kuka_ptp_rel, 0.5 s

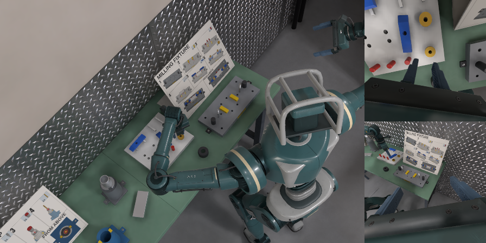R joints 4 69 58 121 -61 95 -21, 317 -352 401, 61 60 -52, 77 -60 21, 110. L joints 80 63 -82 110 -96 88 39, 441 293 103, 7 -1 -100, -12 -99 1, 32. Torso joints 376. Base. Camera -376 571 1721, 46 -18 -87, -53 -84 -11

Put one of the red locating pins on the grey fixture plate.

R: PTP_REL {A1 -0.01, A2 -0.11, A3 0.04, A4 0.08, A5 -0.04, A6 0.05, A7 0.00}
L: PTP_REL {A1 -3.24, A2 4.85, A3 -1.15, A4 -1.97, A5 -0.09, A6 -1.75, A7 -10.70}
